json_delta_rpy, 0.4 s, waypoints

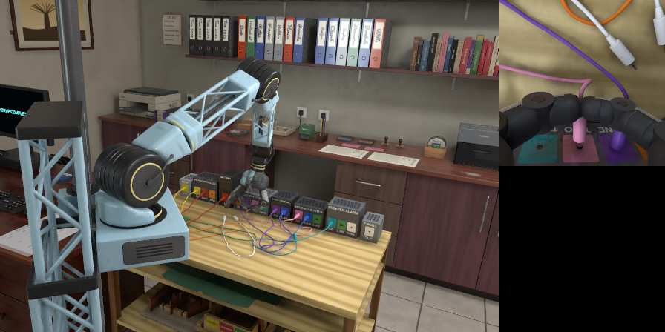R 577 545 844, -14 2 -99, -71 70 11, 0, tips 0 -12 158, 30 95 176, 0 8 160, -30 95 176. Base. Camera -9 -986 1565, 33 89 -31, 94 -34 4

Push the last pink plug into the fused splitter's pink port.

{"arm": {"position": {"x": 5.8, "y": 5.3, "z": -2.4}, "rotation": {"roll": 1.1, "pitch": -0.9, "yaw": 0.7}, "thumb": {"thumb_x": 0.0, "thumb_y": 4.0, "thumb_z": -2.5}, "index": {"index_x": 0.0, "index_y": 2.5, "index_z": -1.0}, "middle": {"middle_x": 0.0, "middle_y": -7.0, "middle_z": -4.0}, "ring": {"ring_x": 0.0, "ring_y": 2.5, "ring_z": -1.0}}}
